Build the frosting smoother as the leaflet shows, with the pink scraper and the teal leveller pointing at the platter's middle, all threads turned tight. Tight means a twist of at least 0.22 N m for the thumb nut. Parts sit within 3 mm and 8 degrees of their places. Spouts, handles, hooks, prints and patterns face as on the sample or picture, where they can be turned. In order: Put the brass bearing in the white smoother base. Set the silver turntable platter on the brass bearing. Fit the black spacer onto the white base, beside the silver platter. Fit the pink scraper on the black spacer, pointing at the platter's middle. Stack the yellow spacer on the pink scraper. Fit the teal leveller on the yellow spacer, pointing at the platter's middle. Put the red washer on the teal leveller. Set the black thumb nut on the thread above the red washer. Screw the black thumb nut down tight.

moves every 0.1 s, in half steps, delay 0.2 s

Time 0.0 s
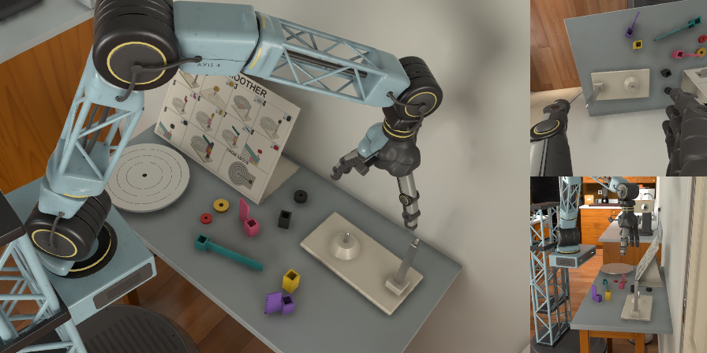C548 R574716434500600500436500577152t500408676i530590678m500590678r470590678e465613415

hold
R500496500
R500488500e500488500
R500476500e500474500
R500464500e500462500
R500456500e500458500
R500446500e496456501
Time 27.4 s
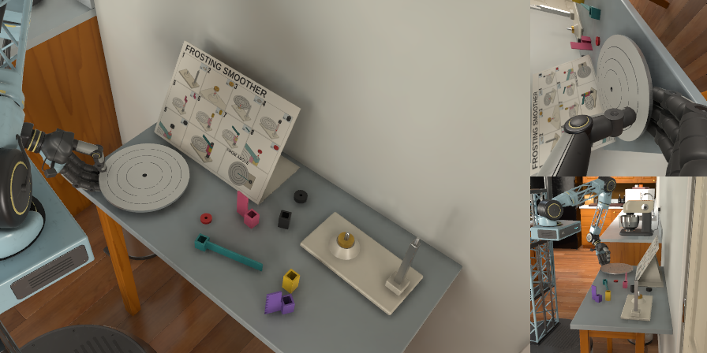C548 R412787509587550504451587498020t500513659i530556679m500556678r470557678e385643520

R531500499500502465500i500503498
R537500501501502471500i500504497r500501500
R539502499499500485500i500506498m500503499r500503501
R535504500500500500500i500507499m500504499r500504501
R531504499501500506500
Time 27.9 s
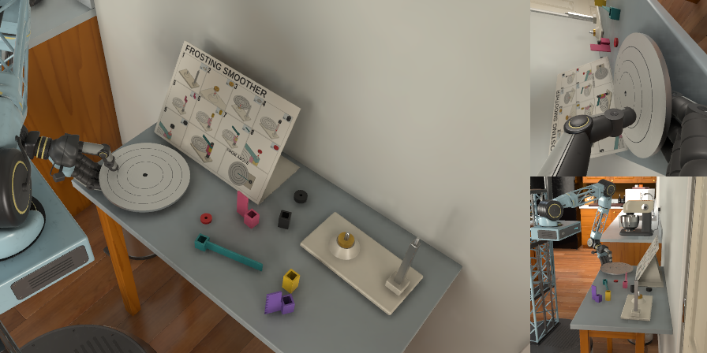C548 R419785509595532503468595499019t500513659i530555677m500555678r470555678e380651522

R521504499500498508500i500497502m500501501r500501500
R511504499
Ri500495503m500499502r500499499
Ri500499502m500498502r500499499
Ri500503501m500499501r500499499
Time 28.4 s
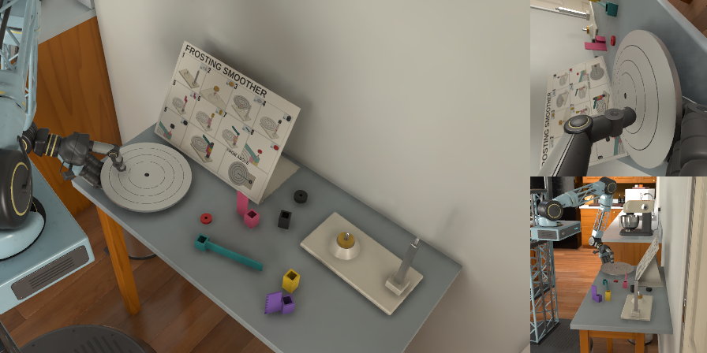C548 R424785509592539504461592498020t500513659i530554678m500557678r470557678e386647521

Rt500508492i500502499m500501499
Rt500516482i500487499m500496498r500497500
Rt500515482i500487499m500487499r500489500
Rt500512484i500487499
Ri500487499
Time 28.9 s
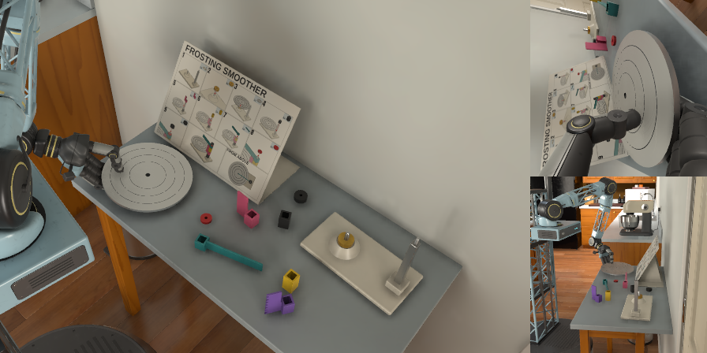C548 R424785509592538504462593498009t500522650i530550678m500554678r470554677e385648522

Rt500505489i500487498m500494500
Rt500506491i500488498
Rt500505493m500493500r500494500
Rt500504494i500489499
Rt500503494
Rt500503495
hold
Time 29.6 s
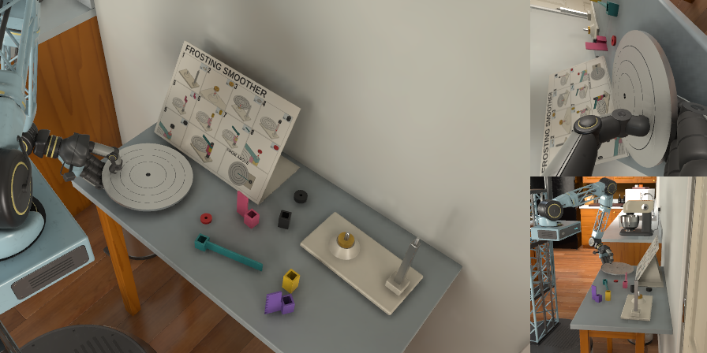C548 R424786509593538504462593498000t500526640i530547678m500548678r470549678e385648522

hold
R500496500500502498500
R500494500501502496500
R498490500499500494500
R494486499500498492500
R494484499500500490500
R494482499501500488500
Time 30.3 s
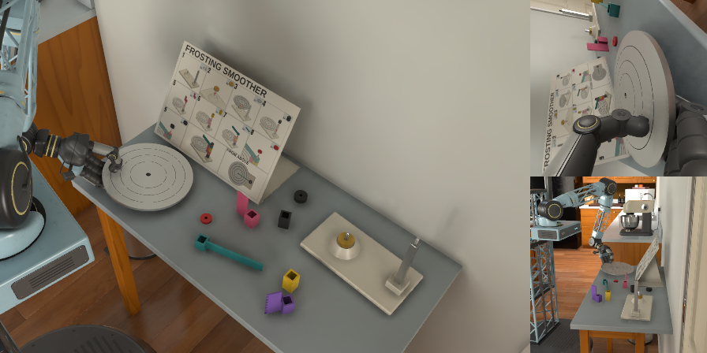C548 R424785509593536503464593499000t500526639i530547679m500548679r470549678e384648522

R496476499501500488500
R496470499500500490500
R496464499500500490500e493490496
R496462499500500490500e493486496
R498462500500500492500
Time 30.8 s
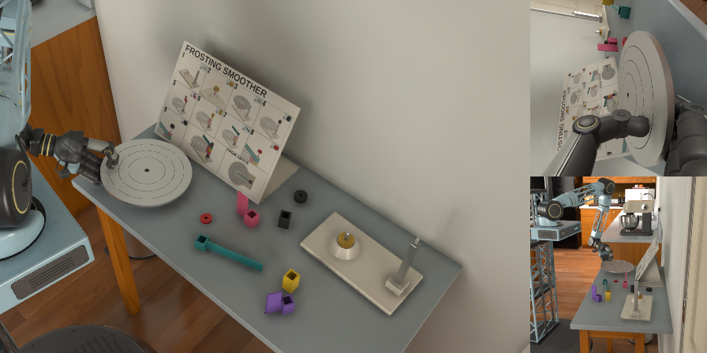C548 R423779509596529504471596499000t500526639i530549679m500550679r470550678e380647521

R496462499500500492500
R498470500
R500480500
R500490498
hold
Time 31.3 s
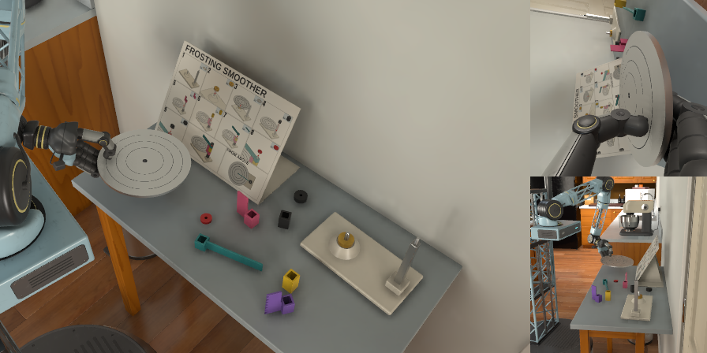C548 R422770509597524504476597499001t500525639i530549679m500550679r470550678e379641519

hold
R500498500501500496500
hold
hold
R507494496499500496500
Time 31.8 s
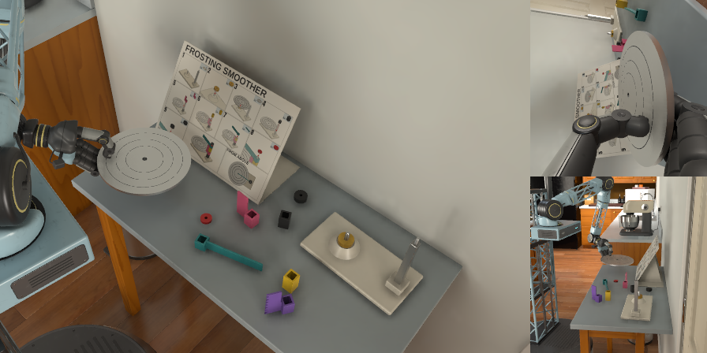C548 R422769509597524504476597499000t500526639i530549679m500550679r470550678e379641519

R514490493
R525486490501500496500
R536482486
R548478479
R556474475
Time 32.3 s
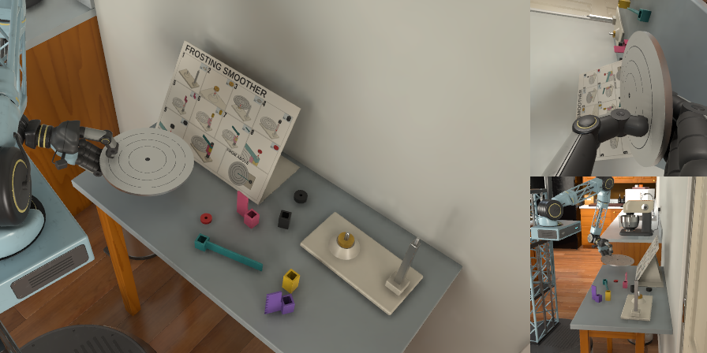C548 R425768508597523504477597499002t500525640i530549679m500550679r470551678e380640519

R566468473e544472490
R573464471
R576466467501502496500
R576464469
R576464469501500496500
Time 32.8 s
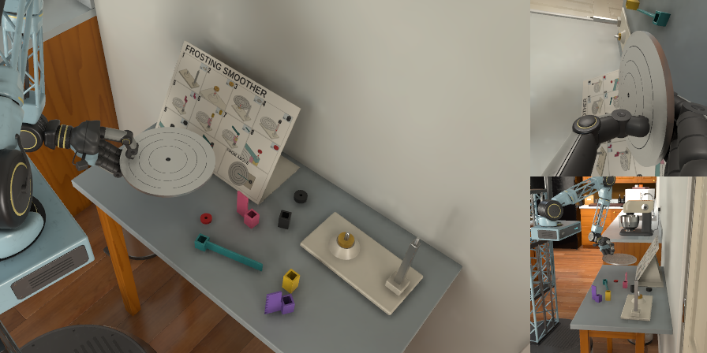C548 R441761501597523504477597499001t500526639i530549679m500550679r470551678e390632516

R576464469
R576466467
R576464469e550470481
R576464469e555470478
R576464469501500496500e553470478
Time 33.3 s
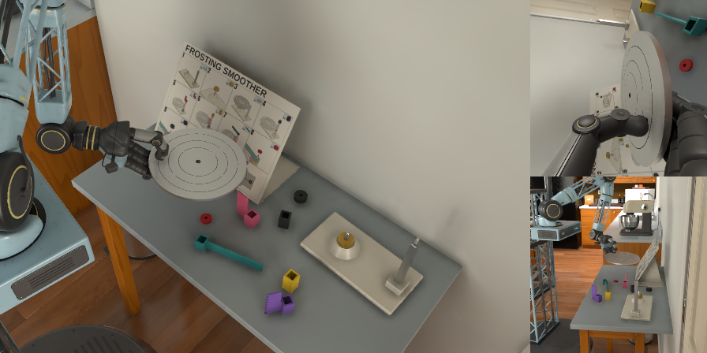C548 R462752493597522504478598500002t500525640i530549679m500550679r470551678e401624512

R574466469e547472479
R574466469e545472476
R576468467e547474475
R578470468e546478474
R578478468501500496500
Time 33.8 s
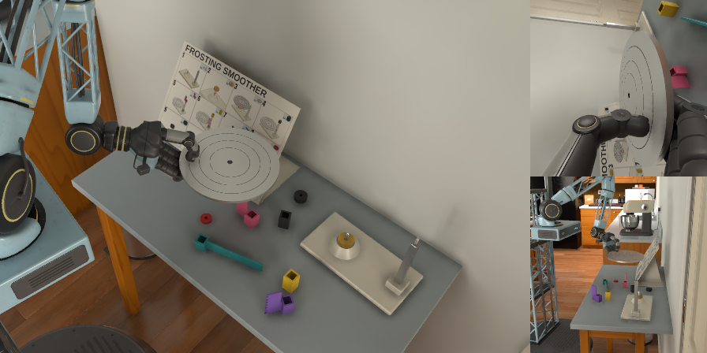C548 R482743484598522504478598500001t500526639i530549679m500550679r470551678e416615505

R576484467
R578494468
R578504468
R576514469501500496500
R576522469
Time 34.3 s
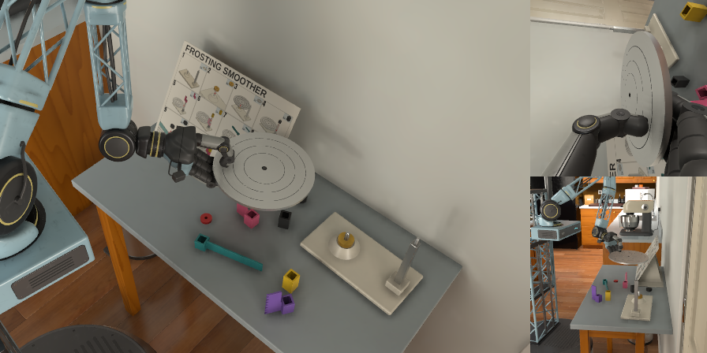C548 R504739476598521504479598501002t500525640i530549679m500550679r470551678e430612498

R574528469
R574532469
R573536471
R573538471
R571538470
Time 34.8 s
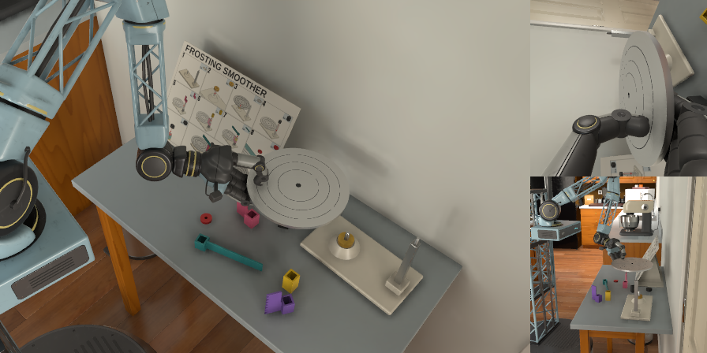C548 R524745467598520504480598501001t500526639i530549679m500550679r470551678e446621497

R572538468501500496500
R569536472
R564536475
R553532478
R544526482
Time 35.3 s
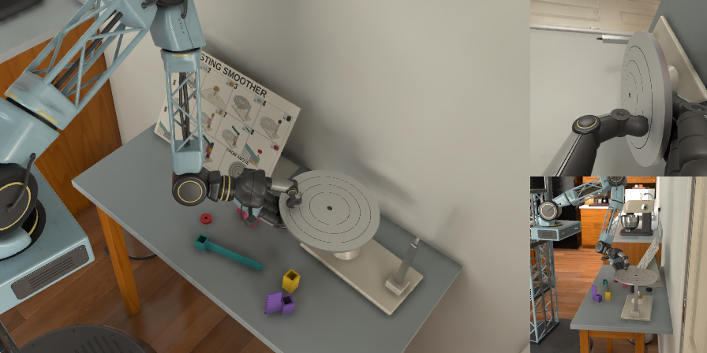C548 R544756459598519504481598501002t500525640i530549679m500550679r470551678e462635495

R532520485
R521516489
R512510495
R504504499
R500500500
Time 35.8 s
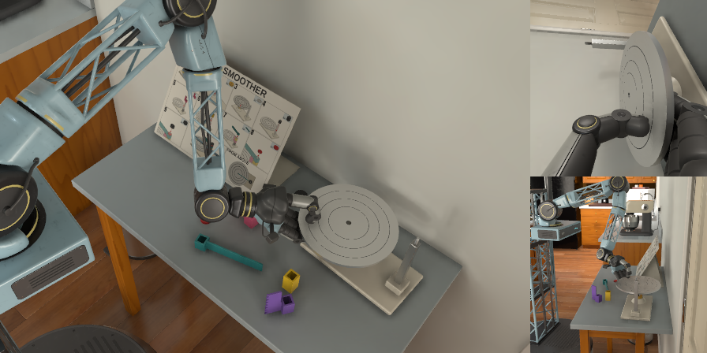C548 R555764454598519504481598501001t500526639i530549679m500550679r470551678e470644493

hold
hold
hold
R500500500
R502502500501500496500
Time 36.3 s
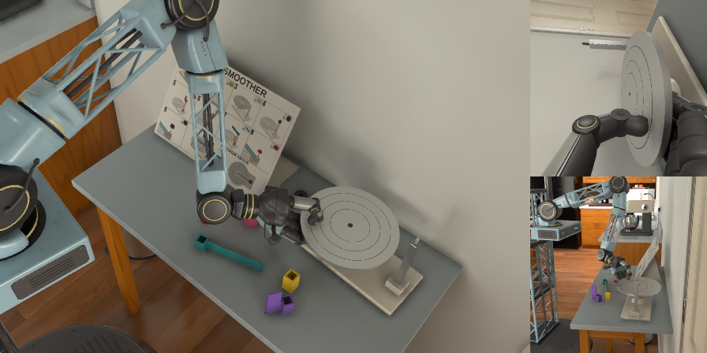C548 R556765454598519504480598501002t500525640i530549679m500550679r470551678e471644493

R501506502
R501508502
R501510502499500496500
R502510500
R500512500
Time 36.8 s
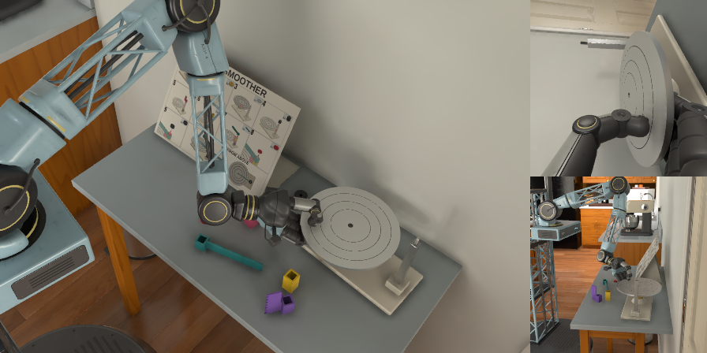C548 R556766455598519504481598502001t500526639i530549679m500550679r470551678e471646493

R498514500e511514497
R500516500e514518495
R502518499t500503495e508522502
R500516500e502522507
R500514500t500503494e503520505
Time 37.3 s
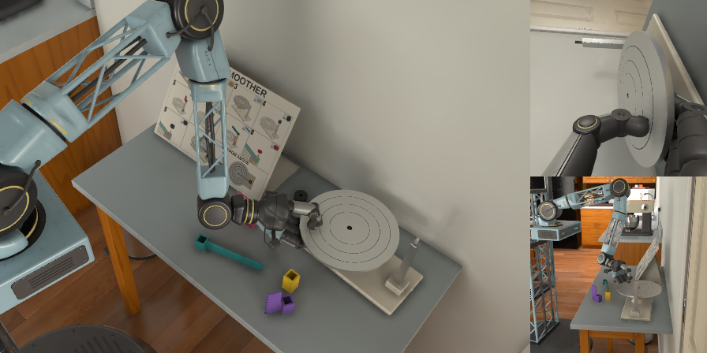C548 R556770455598518504482598501001t500525639i530548679m500549679r470550678e474651493

R500510498t500504493e503514503
R500504498t500505492e504510501
R500500500t500507490e501506502
Re499504504
hold
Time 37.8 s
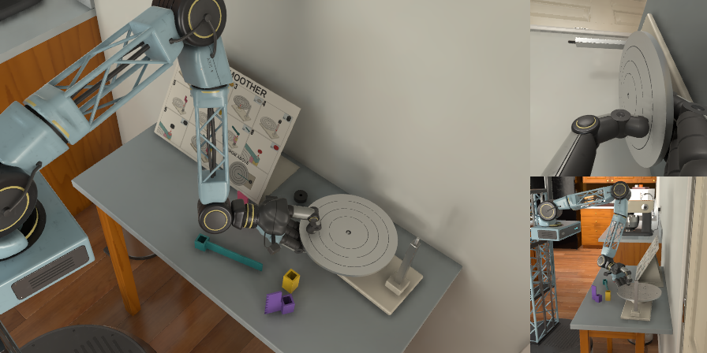C548 R556774455598518504482598501001t500525638i530548679m500549679r470550678e475654493

R500496500501500496500
hold
hold
R500500500500500500500t500500497i500490500m500494500r500494500
Rt500500499i500497500m500498500r500498500
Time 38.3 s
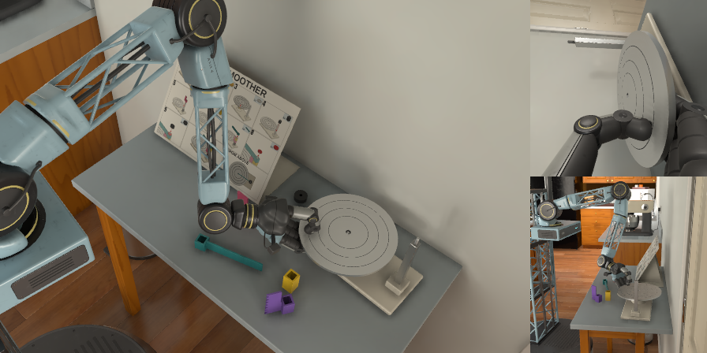C548 R556774455598518504482598502000t500527634i530549679m500550679r470550678e475655493

R498500500t500499500i500501500m500501500r500501500
hold
Rt500499500i500501500m500501500r500501500
R496502499t500499501i500501500m500501500r500501500
R490504500t500490515i500503500m500503500r500503500
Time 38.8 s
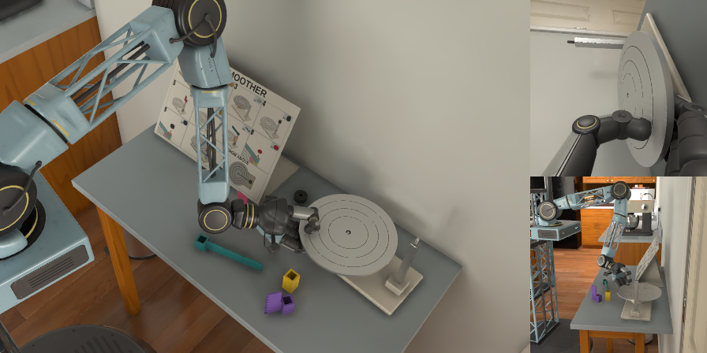C548 R556774455598519504481598502001t500526634i530550679m500551679r470552678e475654493

R482504500t500471531i500506499m500507499r500507500
R469502499t500453537i500509499m500510499r500510500
R457498498t500449530i500511499m500511499r500511500
R443492496t500456517i500512500m500512500r500511500
R435484496502500500500t500465508i500512500m500512500r500511500
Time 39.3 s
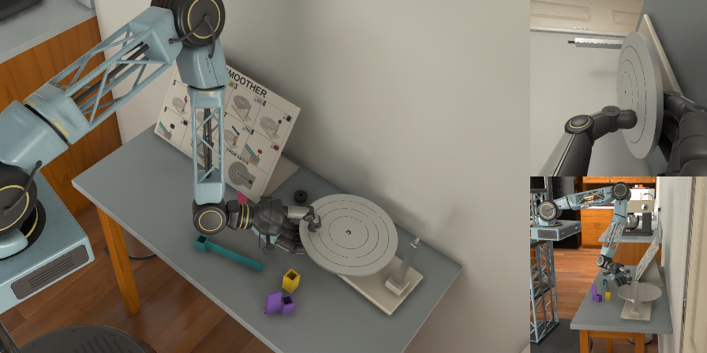C548 R552775455598519504481598502027t500506659i530555678m500556678r470557678e473655495

R438474499505502503500t500475502i500508500m500508500
R448464502509502504500t500484498i500503500m500503500r500503500
R462460505514504510500i500499500m500499500
R473460508519506513500i500498500m500498500r500498500
R487464509523508516500i500497500m500497500r500497500
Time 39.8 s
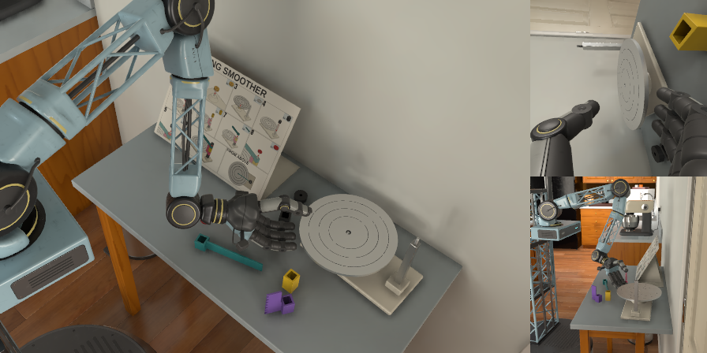C548 R537770454598521504479598505093t500455677i530569678m500570678r470571678e468649497

R498474510526510521500i500497500m500497500r500497500
R501484511530510522500i500497500m500497500r500497500
R503492513530510522500i500497500m500497500r500497500
R503498513529512524500i500497500m500497500r500497500
R503500511529514524500i500497500m500497500r500497500
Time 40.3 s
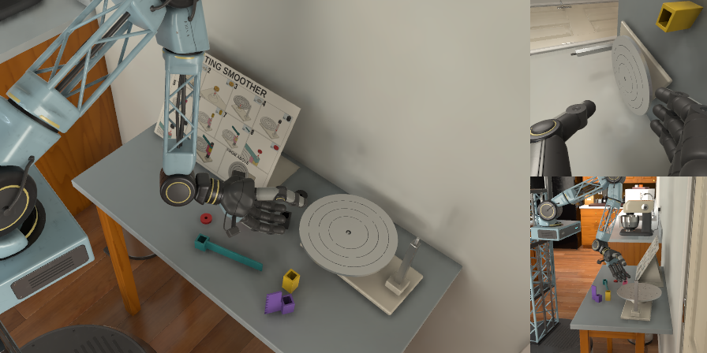C548 R533762457594535503466589529093t500450676i530566678m500567678r470568678e467627486

R501500513529514524500i500497500m500496500r500497500
R501500513527514523500i500496500r500496500
R501500513525516523500m500496500r500496500
R501502513525516523500i500496500m500497500r500496500
R503504513525518523500i500497500m500497500r500497500
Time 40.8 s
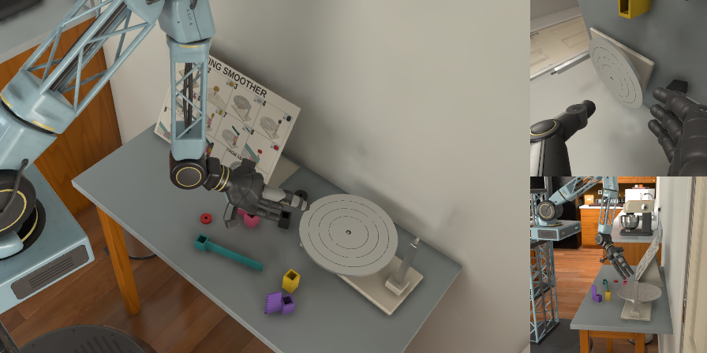C548 R533763460585553503455570556089t500450676i530562678m500563678r470564678e470611471

R503506511525520523500i500497500m500497500r500497500
R503506513525520525500i500497500m500497500r500497500
R501508513523520524500i500497500m500496500r500497500
R501508511521522524500i500496500r500497500
R501510513521524524500m500497500r500497500
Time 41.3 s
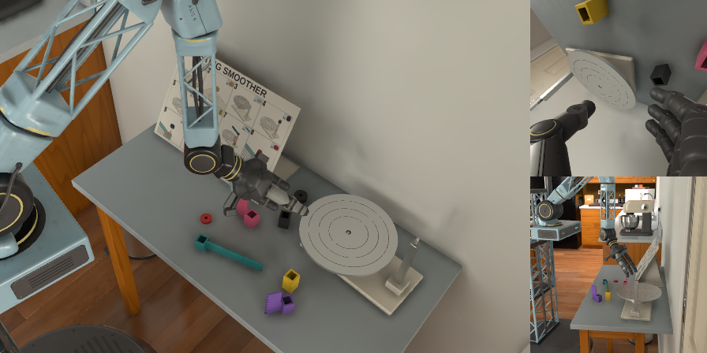C548 R533764464573568503455544577086t500450676i530557678m500559678r470559678e471602458

R501510513521524524500i500496500m500497500r500496500e500488475
R503510513519524523500m500496500e500490482
R503510513517526523500i500497500r500496500
R503510513517526523500i500497500m500496500r500497500
R501510511517526523500i500496500r500497500
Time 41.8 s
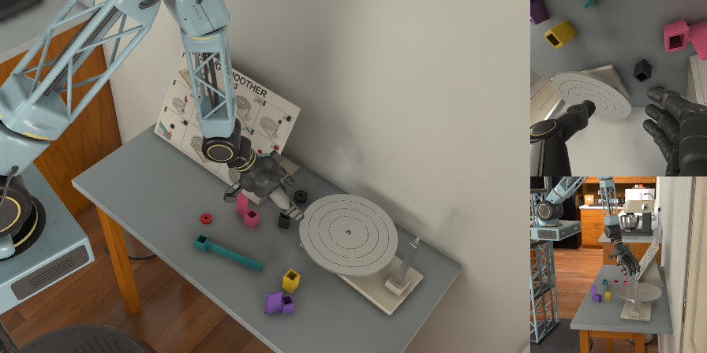C548 R533767467558581503467520592081t500450676i530553678m500554678r470555678e472599450

R501510511515528522500m500497500r500497500
R503512513513528522500m500497500r500497500
R503516513513528522500r500497500
R501518511511528523500
R501520511511528521500
